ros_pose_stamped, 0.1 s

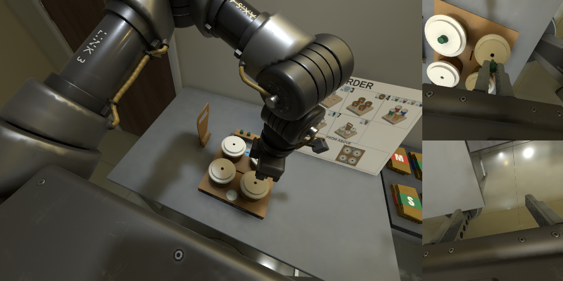R 339 -506 1060, 0 0 -100, 0 -100 0, 110. L 358 -13 972, 0 0 -100, -100 -8 0, 12. Base. Head 23 53. Camera 118 28 1379, 56 24 -79, 39 -92 0
right_pose: {position: {x: 0.3388, y: -0.5058, z: 1.0602}, orientation: {x: -1.000, y: 0.000, z: 0.000, w: 0.000}}
right_gripper: {position: 0.1100}
left_pose: {position: {x: 0.3584, y: -0.0133, z: 0.9721}, orientation: {x: -0.735, y: 0.678, z: 0.000, w: 0.001}}
left_gripper: {position: 0.0118}
base: {forward: 0.0000, left: 0.0000, turn_left: 0.000}
head: {pan: 0.399, tilt: 0.919}

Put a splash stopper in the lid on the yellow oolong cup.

right_pose: {position: {x: 0.3391, y: -0.5055, z: 1.0602}, orientation: {x: -1.000, y: 0.000, z: 0.000, w: 0.000}}
left_pose: {position: {x: 0.3578, y: -0.0120, z: 0.9393}, orientation: {x: -0.734, y: 0.679, z: 0.001, w: 0.001}}
left_gripper: {position: 0.0088}
